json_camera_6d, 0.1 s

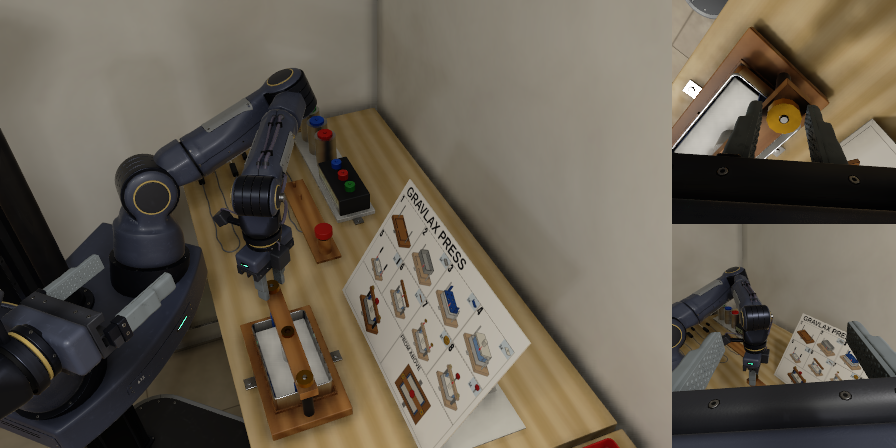R -240 59 694, 49 -55 68, 85 14 -50, 110. L -124 118 1169, 4 74 67, 54 -58 61, 38. Base. Camera 993, -5 -74 -67
{"right": {"position": [-0.240, 0.059, 0.694], "rotation": [-0.178, -0.826, -0.535, 0.854, 0.141, -0.501], "gripper": 0.110}, "left": {"position": [-0.124, 0.118, 1.169], "rotation": [-0.840, -0.337, 0.426, 0.541, -0.583, 0.606], "gripper": 0.038}, "base": [0.000, 0.000, 0.000]}

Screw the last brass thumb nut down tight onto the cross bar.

{"right": {"position": [-0.240, 0.060, 0.694], "rotation": [-0.178, -0.826, -0.535, 0.854, 0.141, -0.501], "gripper": 0.110}, "left": {"position": [-0.124, 0.118, 1.169], "rotation": [-0.994, -0.041, 0.105, 0.105, -0.671, 0.734], "gripper": 0.038}, "base": [0.000, 0.000, 0.000]}
